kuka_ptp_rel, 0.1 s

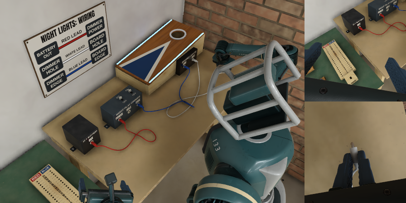R joints 74 112 -89 102 -111 81 105, 206 -674 67, -15 -38 -91, -94 35 0, 11. L joints 25 56 27 125 -80 92 -30, 392 297 324, 60 -62 -50, -80 -48 -36, 110. Torso joints 351. Base. Camera 98 636 1088, 27 -65 -71, -93 -38 0

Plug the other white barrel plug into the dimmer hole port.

R: PTP_REL {A1 -0.33, A2 -0.88, A3 1.24, A4 3.09, A5 -0.28, A6 0.97, A7 0.10}
R: GRIP(0.0)
L: PTP_REL {A1 0.03, A2 0.02, A3 -0.09, A4 -0.03, A5 -0.03, A6 -0.04, A7 -0.01}
